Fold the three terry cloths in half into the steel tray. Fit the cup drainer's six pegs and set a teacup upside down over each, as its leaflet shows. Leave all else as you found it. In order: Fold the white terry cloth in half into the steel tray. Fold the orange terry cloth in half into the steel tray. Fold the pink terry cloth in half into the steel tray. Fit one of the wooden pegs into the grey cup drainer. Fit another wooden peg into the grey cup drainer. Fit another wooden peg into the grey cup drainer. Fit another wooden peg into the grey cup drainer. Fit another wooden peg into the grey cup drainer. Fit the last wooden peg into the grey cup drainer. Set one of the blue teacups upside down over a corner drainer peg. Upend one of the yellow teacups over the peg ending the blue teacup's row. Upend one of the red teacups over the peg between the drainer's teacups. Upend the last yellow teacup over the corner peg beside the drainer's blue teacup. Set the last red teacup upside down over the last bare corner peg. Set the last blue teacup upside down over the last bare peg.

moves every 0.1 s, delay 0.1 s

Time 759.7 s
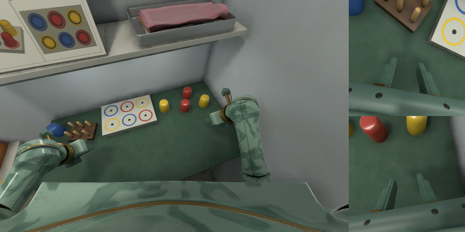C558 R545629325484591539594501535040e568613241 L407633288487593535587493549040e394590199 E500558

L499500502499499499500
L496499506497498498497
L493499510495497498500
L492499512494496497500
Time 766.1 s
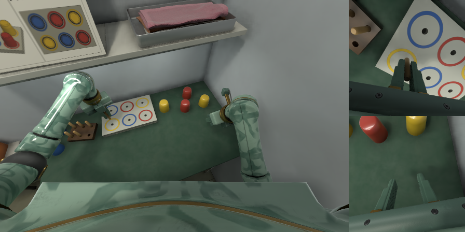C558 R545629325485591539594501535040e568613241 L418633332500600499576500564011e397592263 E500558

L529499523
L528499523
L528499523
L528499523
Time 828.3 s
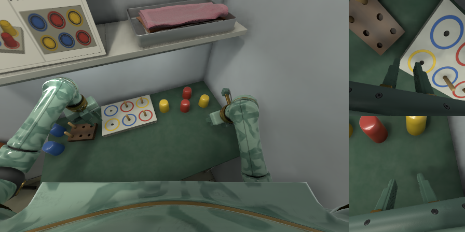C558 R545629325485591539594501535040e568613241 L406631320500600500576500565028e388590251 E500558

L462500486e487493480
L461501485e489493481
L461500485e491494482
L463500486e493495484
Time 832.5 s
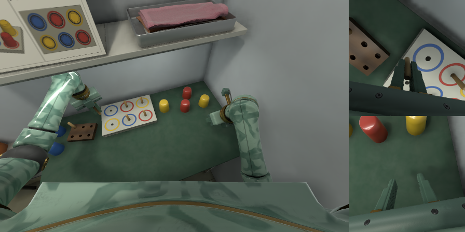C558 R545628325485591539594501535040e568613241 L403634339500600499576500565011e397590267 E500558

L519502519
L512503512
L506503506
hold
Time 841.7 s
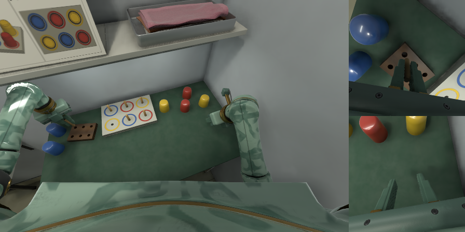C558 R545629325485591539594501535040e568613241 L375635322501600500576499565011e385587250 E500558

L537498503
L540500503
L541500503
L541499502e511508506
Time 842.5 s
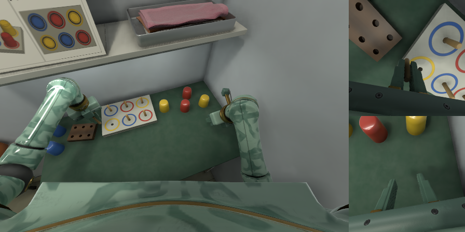C558 R545629325485591539594501535040e568613241 L408634324500600500576500565011e392592255 E500558

L528503502500501500500e511506507
L518503501
L509503500
L504502500
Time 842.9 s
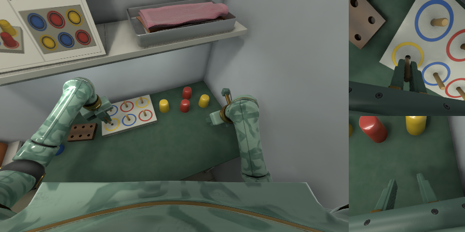C558 R545628325485591539594501535040e568613241 L418635325500600500577500564011e396594258 E500558

hold
hold
hold
L499501500
L499503500
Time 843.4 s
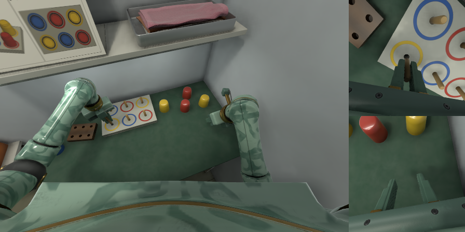C558 R545628325485591539594501535040e568613241 L419636325500600500577500564011e397595258 E500558

L499505500501499500500
L499506500
L500506500
L500504500
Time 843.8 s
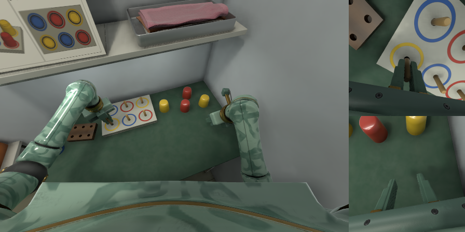C558 R545628325485591539594501535040e568613241 L419638325500600500576500565011e398595257 E500558

hold
hold
hold
L500501499
L500502499
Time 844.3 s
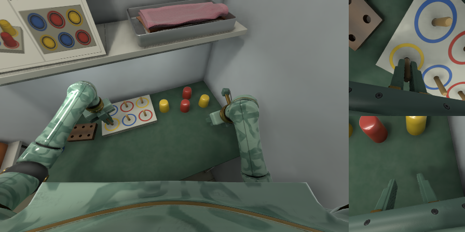C558 R545628325485591539594501535040e568613241 L418639325500600500576500565011e398596257 E500558

L500503500
L501504500
L501504500
L500504500
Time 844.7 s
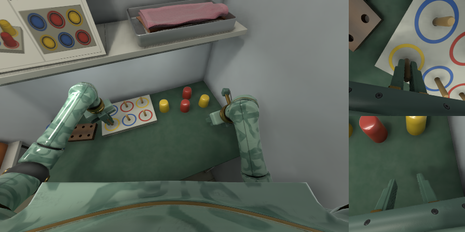C558 R545628325485591539594501535040e568613241 L419641325500600500576500565011e399596257 E500558

L499504499
L500504499
L500503500
L500503500
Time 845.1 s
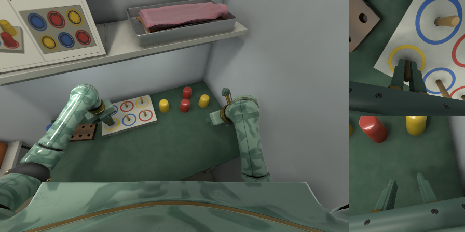C558 R545628325485591539594501535040e568613241 L419642325500600500576500565011e399597256 E500558

L500503500
L500504500
L500504500
hold
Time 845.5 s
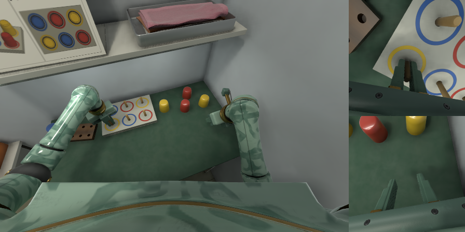C558 R545628325485591539594501535040e568613242 L418643326500600501576500565011e399597256 E500558

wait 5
L500503500
hold
hold
L500500500
L500500500500500500517
hold
hold
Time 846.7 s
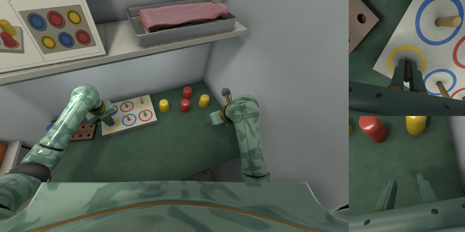C558 R545628325485591539594501535040e568613241 L419643325500600500576500565013e400597256 E500558

hold
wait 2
L500497499
L500494499
L500491500
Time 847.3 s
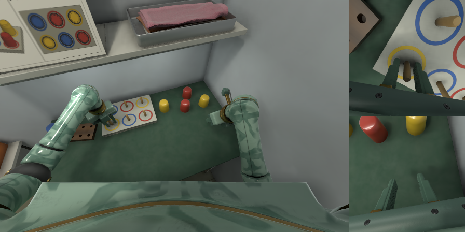C558 R545628325485591539594501535040e568613241 L419643325500600500576500565028e399597256 E500558

L500488500
L500485500
L500484499
L497484498
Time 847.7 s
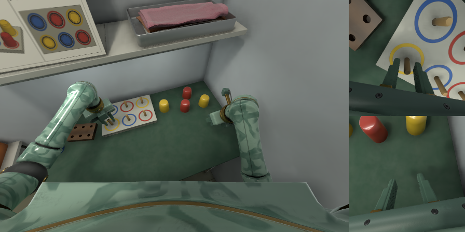C558 R545628325485591539594501535040e568613241 L419638325500600501576500565028e397595257 E500558

L494485496500500500505
L489488492502500502500
L483491489504500504508e488497484
L477493485505500505500e487498477
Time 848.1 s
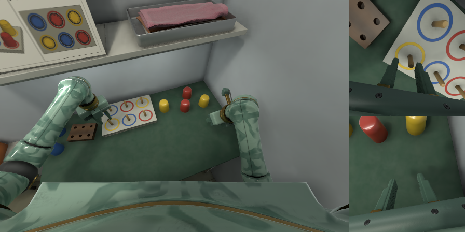C558 R545628325485591539594501535040e568613241 L416632323499600502576500565033e393592256 E500558

L473496483506500505508e486497471
L470498481507500506500e485496466
L468498480507500507508e486495463
L467498479507500507500e488493462
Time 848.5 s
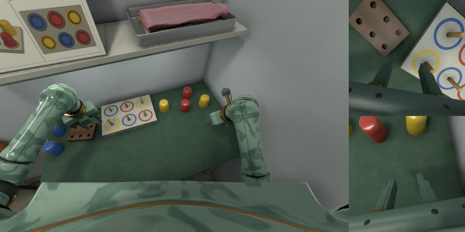C558 R545628325485591539594501535040e568613241 L405630316491599511576500564049e387591244 E500558

L467498479507500506508e491492461
L468498479507500506500e494493460
L468499479507500507506
L469500480506499507500
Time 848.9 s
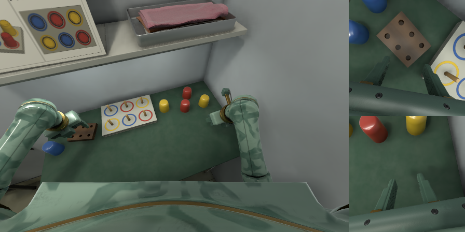C558 R545629325485591539594501535040e568613241 L391629307482596522577500564065e383588226 E500558

L470500481506499506500
L472501481505500505500
L472502481504500504503e509498470
L473503482504500504500
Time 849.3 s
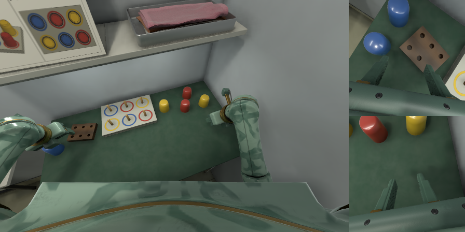C558 R545628325485591539594501535040e568613241 L378629299474592531577500564071e384585211 E500558

L474503483504500504500
L477502485504500504500
L481502488503499503500
L487502491502499502500
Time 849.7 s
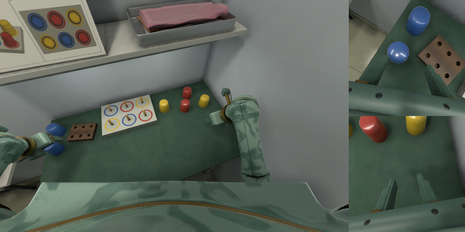C558 R545628325485591539594501535040e568613241 L367630292470588536577500564074e388584200 E500558

L491501494
L495500496501500501500
hold
hold
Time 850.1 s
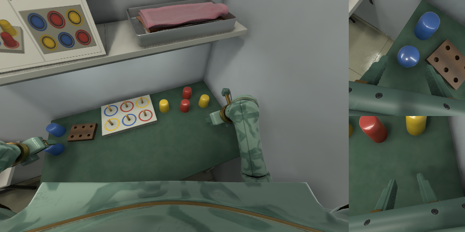C558 R545628325485591539594501535040e568613241 L362631289468587538576500565074e389583196 E500558

hold
hold
hold
L500503502
L499506504
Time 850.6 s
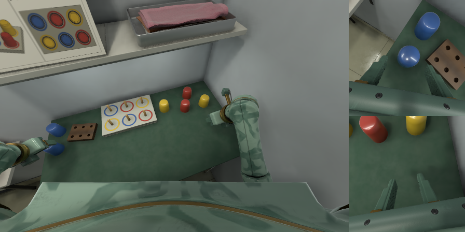C558 R545628325485591539594501535040e568613241 L362631289467586538576500565074e390583196 E500558

L498509506
L497512506
L497513506
L497512507
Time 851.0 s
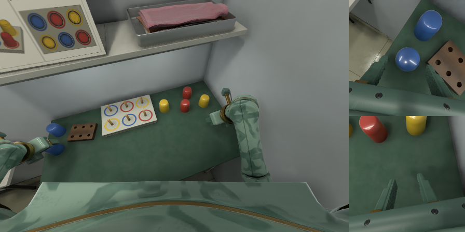C558 R545628325485591539594501535040e568613241 L361635292467586538576500565074e390585199 E500558

L497511507
L497511506
L497511505
L497511504
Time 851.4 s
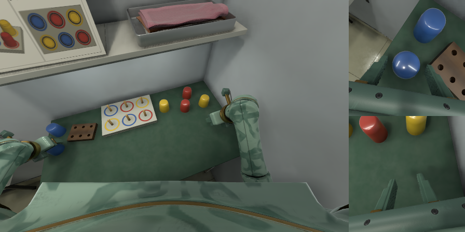C558 R545628325485591539594501535040e568613241 L360641295467586538576500565074e390587202 E500558

L496510504
L496510504
L497508503
L498505503
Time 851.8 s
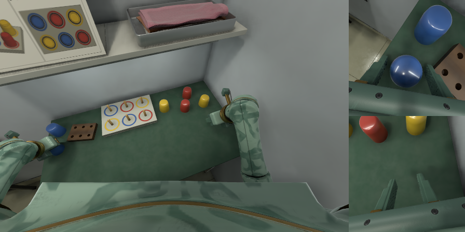C558 R545628325485591539594501535040e568613241 L358645296467586538576500565074e390589205 E500558

hold
L500501500
hold
hold
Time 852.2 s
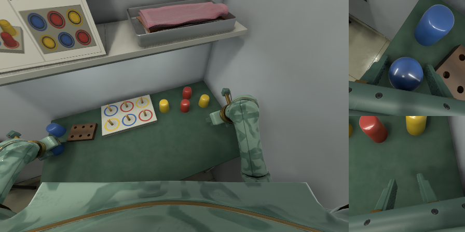C558 R545628325485591539594501535040e568613241 L357647297467586538576500565074e390589206 E500558

L501499500500501500495
hold
hold
L500500500500500500495
hold
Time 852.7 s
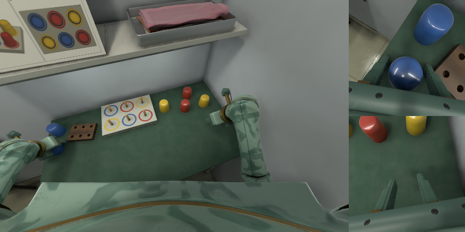C558 R545628325485591539594501535040e568613241 L358646297468586538577500564069e390589205 E500558

L500499500500500500495
hold
L500500499500500500495
hold
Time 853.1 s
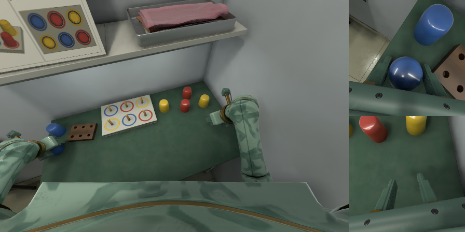C558 R545628325485591539594501535040e568613241 L358646297468586538577500564059e390589206 E500558

L500500500500500500495
hold
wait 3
L500497500
L500495500
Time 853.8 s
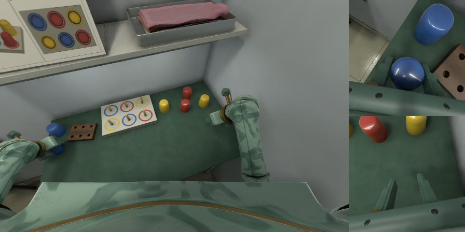C558 R545628325485591539594501535040e568613241 L358646297468586538577500564053e390589205 E500558

L500491500
L500489500
L499486500
L500483500
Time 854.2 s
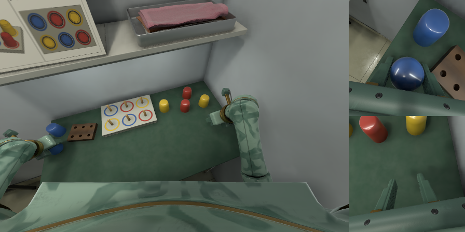C558 R545628325485591539594501535040e568613241 L358643297468586538577500564053e389588205 E500558

L503482502
L506482505500499500500
L510482508
L513481511
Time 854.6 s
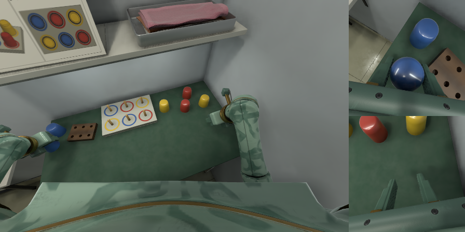C558 R545628325485591539594501535040e568613241 L359636298467586538576500564053e387586205 E500558

L518481515500500499500
L521484518
L522486521
L523489523
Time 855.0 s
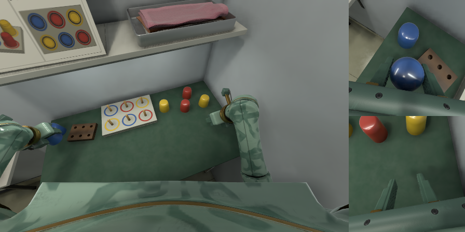C558 R545628325485591539594501535040e568613241 L366628304468587538576500565053e385587211 E500558

L524493524
L525496525
L525498526
L524499526
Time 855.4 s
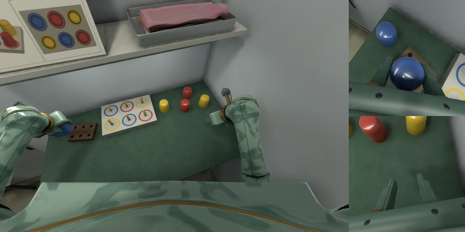C558 R545628325485591539594501535040e568613241 L377625315467587538576500565053e385590223 E500558

L524499526
L525499526
L525499526e513508530
L525499526
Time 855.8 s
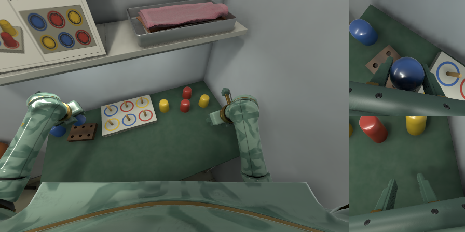C558 R545628325485591539594501535040e568613241 L387625326467587538576500565053e390595237 E500558

L524499526
L524499526
L525499526
L524499525
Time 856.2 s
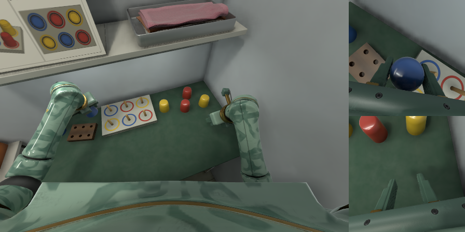C558 R545628325485591539594501535040e568613241 L397625338467587538576500565053e398598250 E500558

L521499522
L517499518
L513499513
L509499509
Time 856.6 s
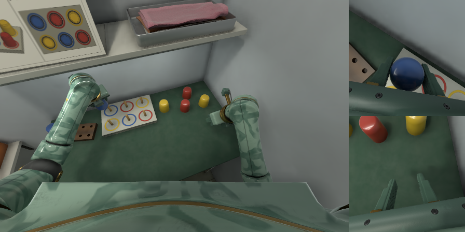C558 R545628325485591539594501535040e568613241 L406625348467587538576500565053e405599261 E500558

L505499504
hold
hold
hold
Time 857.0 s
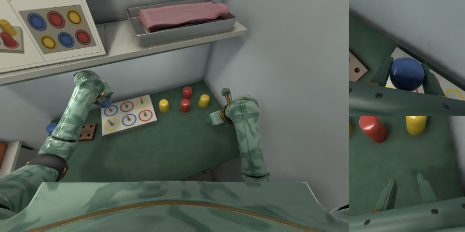C558 R545628325485591539594501535040e568613241 L409625350468587538576500565053e408599263 E500558

L500502500
L501505499500501500500
L501508498
L501511498
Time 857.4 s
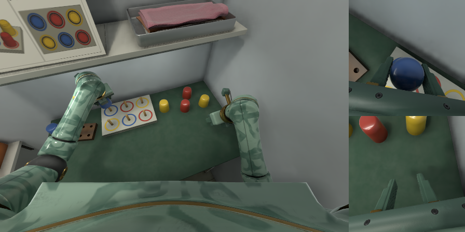C558 R545628325485591539594501535040e568613241 L409627350468587538576500564053e407599263 E500558

L501513498
L501514499
L501514500
L501515500
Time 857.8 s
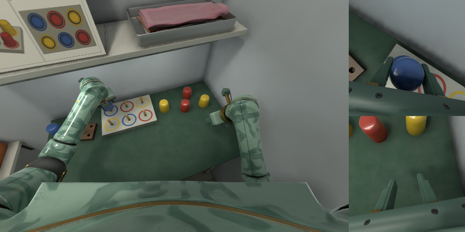C558 R545628325485591539594501535040e568613241 L409633350468587538576500565053e407599261 E500558

L500513499
L500511499e496499497
L500509499
L500507500
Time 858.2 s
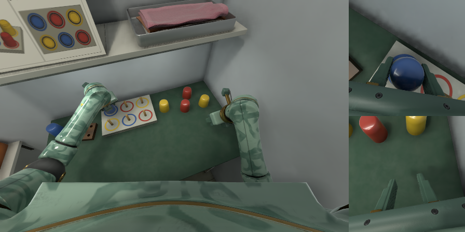C558 R545628325485591539594501535040e568613241 L409639350468587538576500565053e407600260 E500558

L500504500
L501502499
L501501499
hold
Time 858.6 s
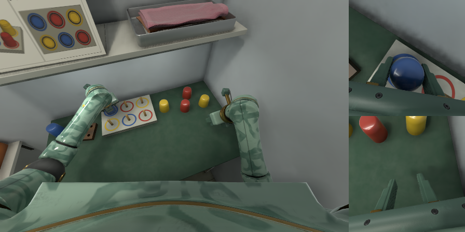C558 R545628325485591539594501535040e568613241 L409641350468587538576500565053e406600260 E500558

hold
L500501500500500500517
hold
hold
hold
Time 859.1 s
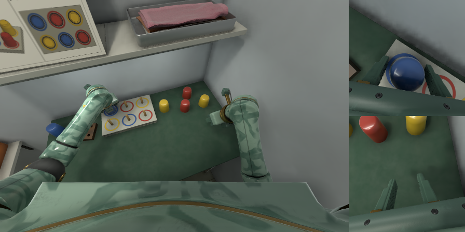C558 R545628325485591539594501535040e568613241 L409641350467587538576500565070e407600260 E500558

L500499499
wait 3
L501497499
L502495498
L503492496
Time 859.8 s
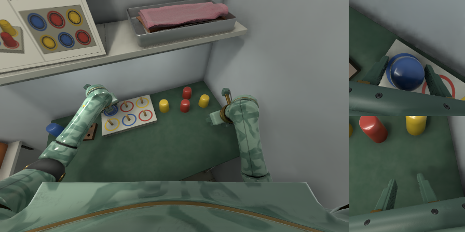C558 R545628325485591539594501535040e568613241 L409640349468587538576500565070e407600260 E500558

L503490495
L504487494
L505485494
L506484493
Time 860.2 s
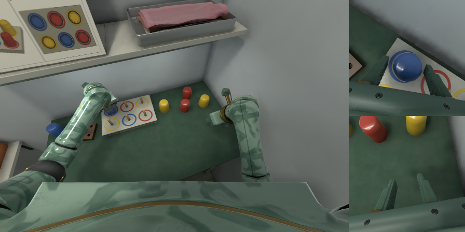C558 R545628325485591539594501535040e568613241 L411636347468587538576500564070e407600259 E500558

L506484491
L505486488
L504488485500501500500e497502491
L504490481500504500500
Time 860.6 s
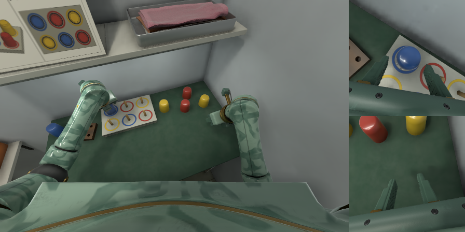C558 R545628325485591539594501535040e568613241 L413629343468586539577500564070e408602257 E500558

L504491478500506500500
L504493475500507499500
L503494473499507500500
L502495474499506500500
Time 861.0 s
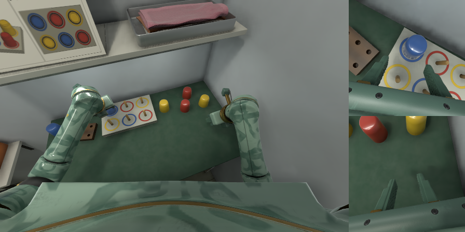C558 R545628325485591539594501535040e568613241 L415625333472586542582499557070e405603249 E500558

L502496479500505500500
L501497484500504500500
L501499489499503500500
L500499494
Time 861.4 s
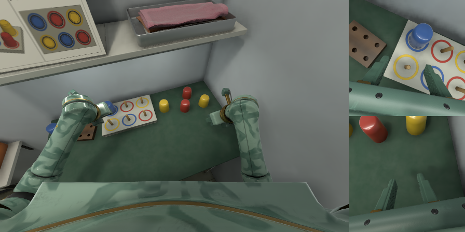C558 R545628325485591539594501535040e568613241 L416624324475587544586499550070e401602240 E500558

L500499498500500500500
L500500500
hold
B500500501
